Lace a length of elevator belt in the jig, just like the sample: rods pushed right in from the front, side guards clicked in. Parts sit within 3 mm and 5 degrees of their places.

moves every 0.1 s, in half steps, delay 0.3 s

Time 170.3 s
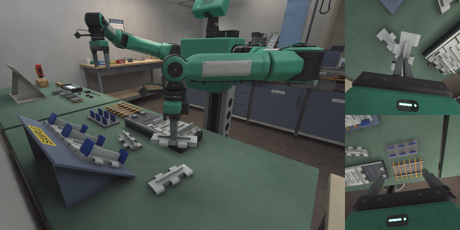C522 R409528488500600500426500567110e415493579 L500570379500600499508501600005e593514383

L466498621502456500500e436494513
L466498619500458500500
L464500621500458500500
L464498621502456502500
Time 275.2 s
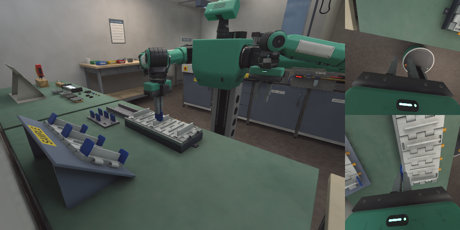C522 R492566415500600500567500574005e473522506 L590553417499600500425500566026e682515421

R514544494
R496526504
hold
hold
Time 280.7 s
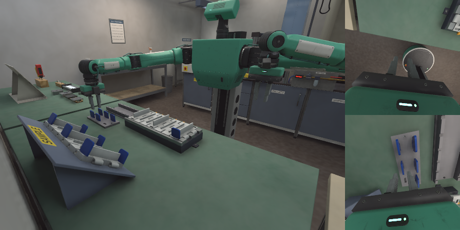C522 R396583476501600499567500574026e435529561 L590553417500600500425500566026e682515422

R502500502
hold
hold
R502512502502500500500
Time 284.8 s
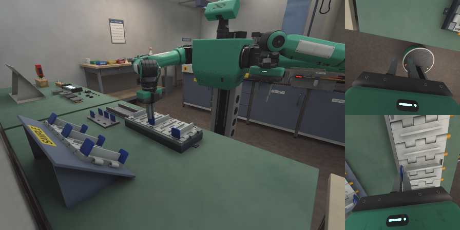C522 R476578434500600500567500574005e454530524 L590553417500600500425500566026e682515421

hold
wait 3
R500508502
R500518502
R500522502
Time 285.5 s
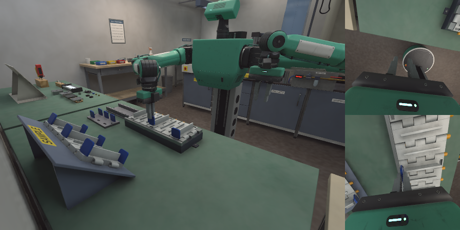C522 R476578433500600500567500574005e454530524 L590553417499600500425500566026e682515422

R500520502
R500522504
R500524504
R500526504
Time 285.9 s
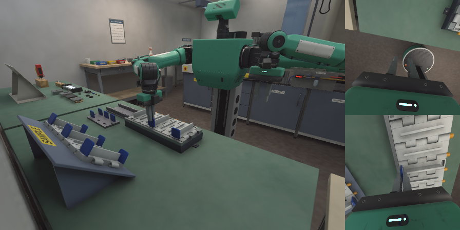C522 R476582433500600500567500574005e455532524 L590553417499600500425500566026e682515422

hold
hold
hold
R500518504
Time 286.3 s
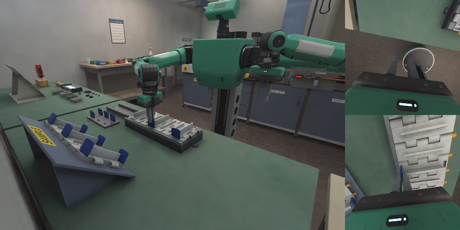C522 R476582433499600499567501574005e455532524 L590553417499600500425500566026e682515421

R500512502
R500506502
R500500504500502500521
hold
hold
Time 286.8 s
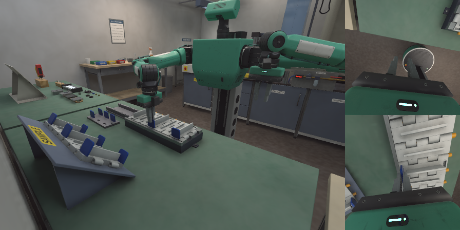C522 R476582433500600500567500574005e455532524 L590553417499600500425500566026e682515421

hold
R500494502
R500476502
R494456506
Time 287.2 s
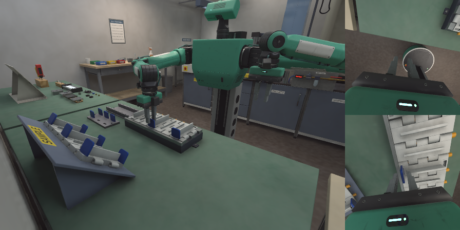C522 R476582433500600500568500574026e455532524 L590553417499600500425500566026e682515422

R462446525
R427446545
R403462560
R393480564
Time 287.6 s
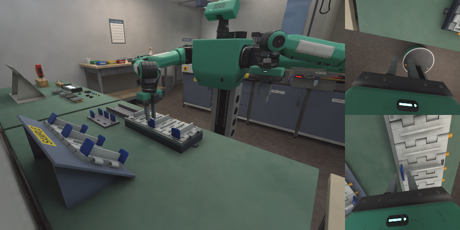C522 R475576434500600500567500574026e452528526 L590553417499600500425500566026e682515422

R389494568
R393498566
R391498566
R391500566
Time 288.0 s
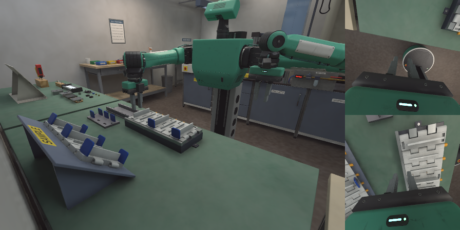C522 R453569447500600499568501574026e443525541 L590553417499600500425500566026e682515422

R389500566
R389500568
R389498566
R389498566
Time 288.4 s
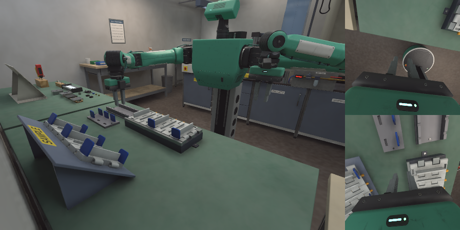C522 R429570461500600500568500574026e437525555 L590553417499600500425500566026e682515422

R391504566
R393514566
R401536560
R413554552
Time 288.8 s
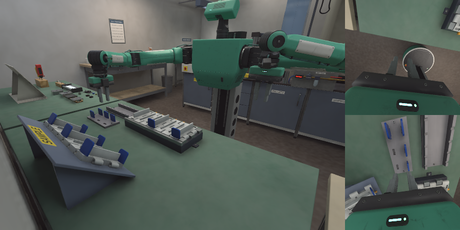C522 R405570475500600500567500574026e434524565 L590553417499600500425500566026e682515422

R447556533
R480548514
R498530504
R502512500
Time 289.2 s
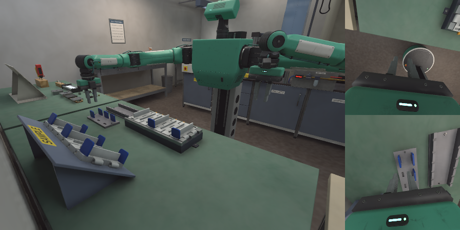C522 R385579487501600500568500574026e434527567 L590553417499600500425500566026e682515422

R502502502500500500500
hold
hold
hold
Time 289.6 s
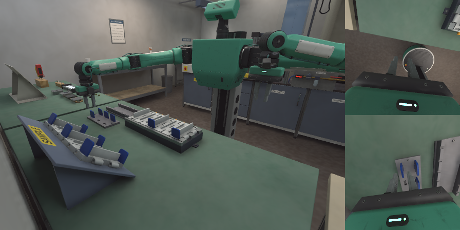C522 R383584488500600500568500574026e434529567 L590553417499600500425500566026e682515422

R502512500
R502526498
R502534500
R500530500
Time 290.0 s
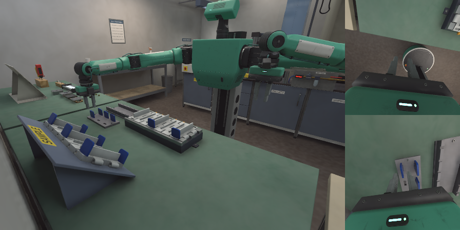C522 R384586488500600500568500574026e434529567 L590553417499600500425500566026e682515422

R500516500
R502504502
hold
R502498502500500500474
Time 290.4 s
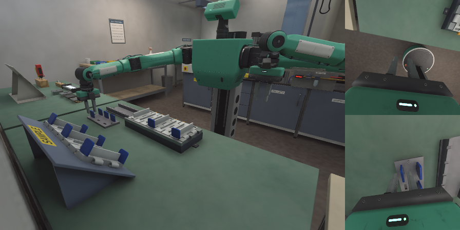C522 R383592487500600500568500574026e435532566 L590553417500600500425500566026e682515422

hold
hold
hold
hold
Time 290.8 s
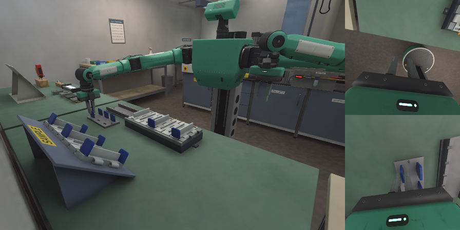C522 R384592488500600500568500574005e435532566 L590553417499600500425500566026e682515422

hold
R502480502
R502456502
R506426500
R514402496
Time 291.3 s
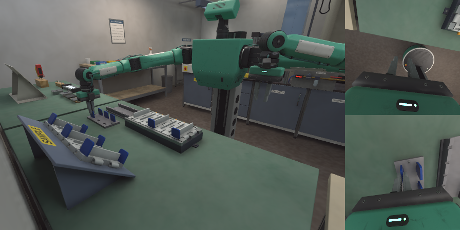C522 R384591487500600500568500574005e434531566 L590553417500600500425500566026e682515422

R542406485
R573426471
R595452462500500500500
R603472458
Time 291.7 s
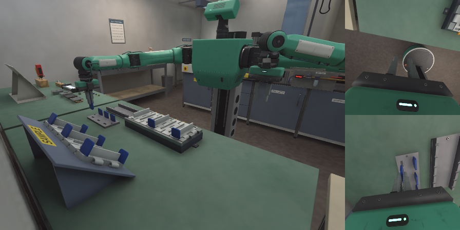C522 R388573486500600500568500574005e433524567 L590553417500600500425500566026e682515422

R609486454
R609494454
R609498454
R607500454
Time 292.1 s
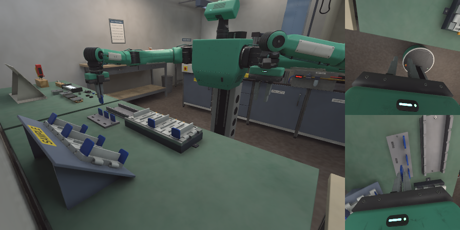C522 R409566476500600500568501574005e434522566 L590553417500600500425500566026e682515422

R609504454
R607510456
R593528464
R575546471
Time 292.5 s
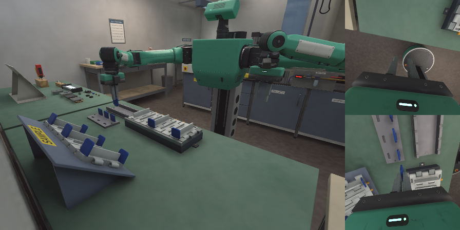C522 R433566465500600500568500574005e436524558 L590553417500600500425500566026e682515422

R540550485
R514540496
R500524502
R498506504
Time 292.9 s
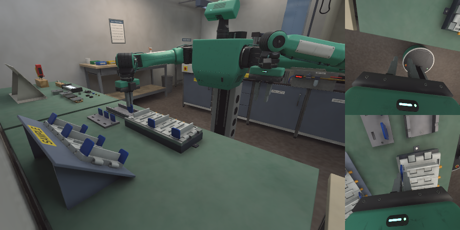C522 R448574458500600500568500574005e439529551 L590553417499600500425500566026e682515422

hold
hold
hold
hold
hold
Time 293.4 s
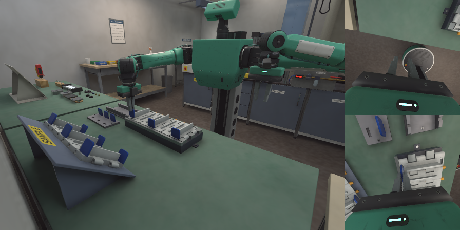C522 R449578458500600500568500574005e439530551 L590553417499600500425500566026e682515422

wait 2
R498508504
R498516506500498500500
R498520506
R498520504
R500522502
R500528502
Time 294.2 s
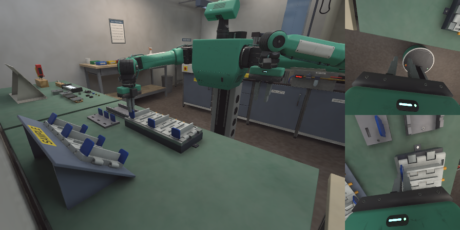C522 R448580459500600500567500574005e439531551 L590553417499600500425500566026e682515422

R500530502
hold
hold
R500522504
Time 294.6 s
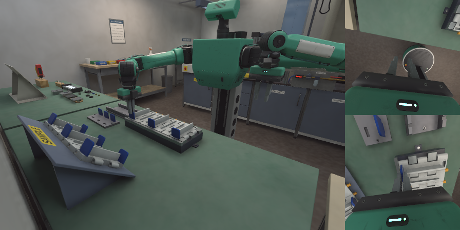C522 R448581459499600499567501574005e439532551 L590553417499600500425500566026e682515422

R500516504
R500510504
R500504504500500500521
hold
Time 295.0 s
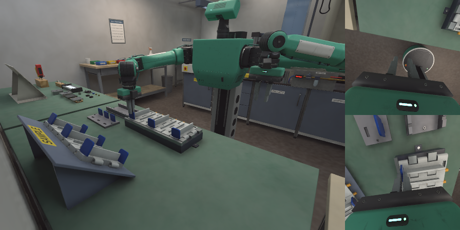C522 R448581459500600500567500574005e439532551 L590553417499600500425500566026e682515421

R500500502
hold
R500492504
R500480504
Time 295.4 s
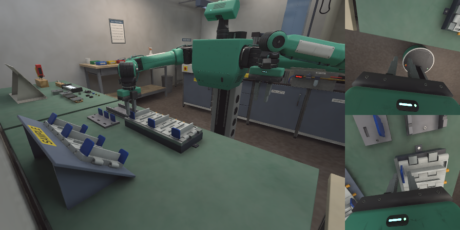C522 R448582459500600500567500574026e439532551 L590553417499600500425500566026e682515422

R496466504
R478450514
R454442525
R431454535
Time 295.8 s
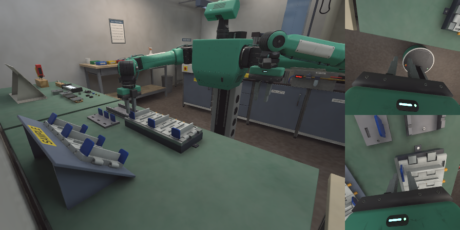C522 R448578459500600500567500574026e438530551 L590553417499600500425500566026e682515422

R421480539
R419500540
R419514540
R429540535
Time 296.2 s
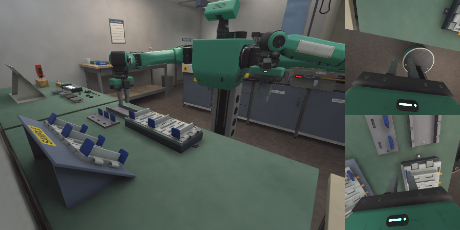C522 R434570465500600500567500574026e436526558 L590553417499600500425500566026e682515422

R445560529
R468558519
R488540506
R500524502
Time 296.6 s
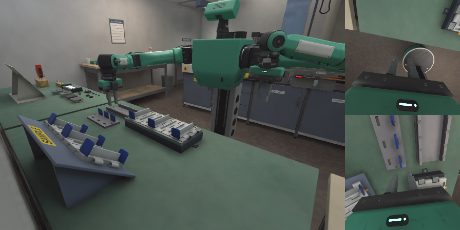C522 R419578473500600500567500574026e434529565 L590553417499600500425500566026e682515422

R502512502
hold
hold
hold
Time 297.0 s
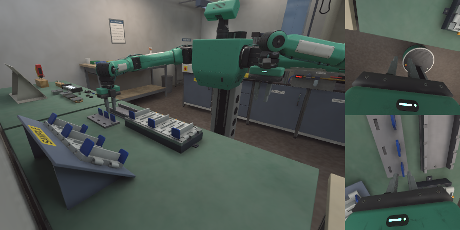C522 R417584473500600500567500574026e434531565 L590553417499600500425500566026e682515422

R502512502
R502528502500502500500
R502536502
R502530502
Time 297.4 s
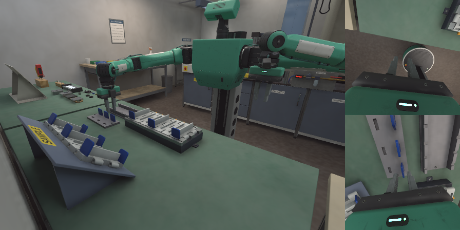C522 R417585473500600500567500574026e435532565 L590553417499600500425500566026e682515422

R502516502
hold
hold
R500498502500500500474
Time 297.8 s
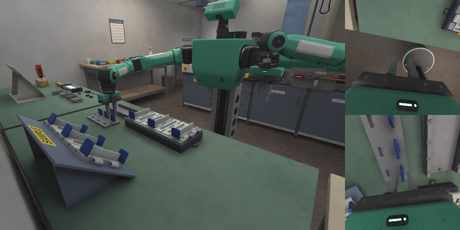C522 R418592473500600500568500574026e435535565 L590553417500600500425500566026e682515422

hold
hold
hold
hold
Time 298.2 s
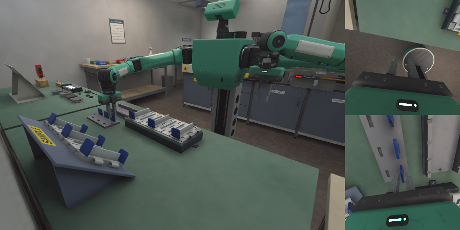C522 R418592473500600500568500574005e435535565 L590553417499600500425500566026e682515422

hold
R500480502
R502456502
R506422500
R518398496
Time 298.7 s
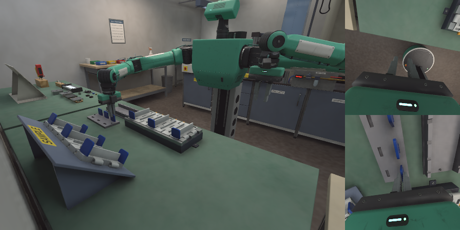C522 R418592473500600500568500574005e435534565 L590553417499600500425500566026e682515422

R550406485
R581428471
R603454464
R609476462
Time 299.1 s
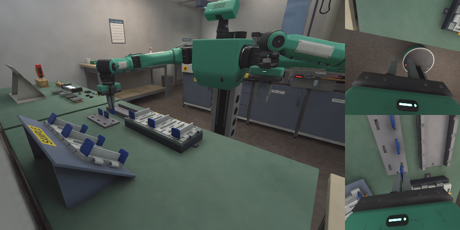C522 R421574472500600500568501574005e434527564 L590553417500600500425500566026e682515422

R613490460
R613496460
R615498462
R617498460
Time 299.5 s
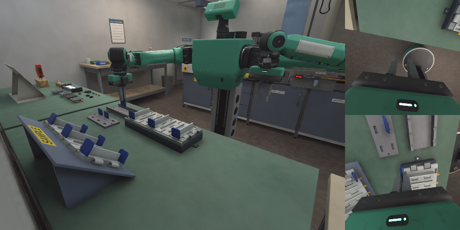C522 R443566464499600500568500574005e437525554 L590553417500600500425500566026e682515422

R613498460
R613498460
R615498460498500498500
R615498462
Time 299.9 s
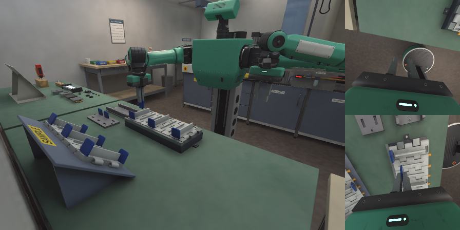C522 R468565454499600500568500574005e443525540 L590553417500600500425500566026e682515422

R613498462
R613498460
R615502460
R611508462
